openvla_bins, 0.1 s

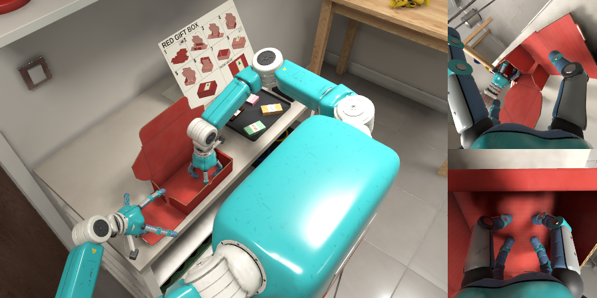R -62 88 1242, 1 64 77, 9 76 -64, 46, tips 0 -30 124, 29 0 124, 0 29 124, -30 0 124. L -202 184 1044, 51 -6 86, -38 88 29, 120, tips 0 60 124, 98 0 106, 0 -73 123, -100 0 105. Base. Camera 1901, -2 -64 -76

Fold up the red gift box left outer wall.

128 128 128 128 128 128 80 128 128 127 128 128 128 128 128 128 128 128 128 128 128 129 128 128 128 250 128 128 128 128 128 128 128 128 128 128 128 128 128 128 128
